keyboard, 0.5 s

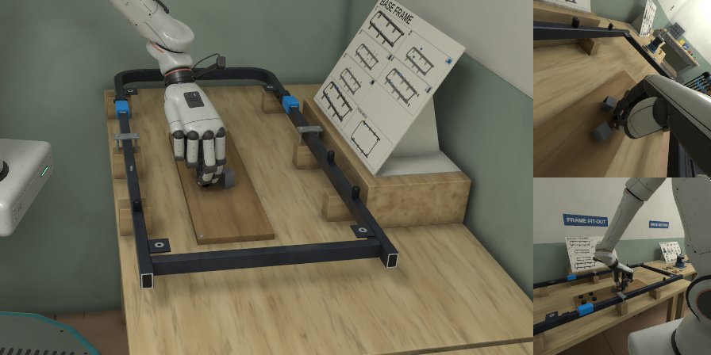R -93 722 1420, 1 100 -3, 47 -4 -88, 5, tips 21 54 176, 34 82 179, 9 78 177, -14 57 90, -30 56 81. Base. Camera 764, 3 45 89, 100 -6 0

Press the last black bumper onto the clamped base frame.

> r10 x5 thumb 1 2 0 index 0 -4 -1 ring 0 1 -7 little 0 2 -6
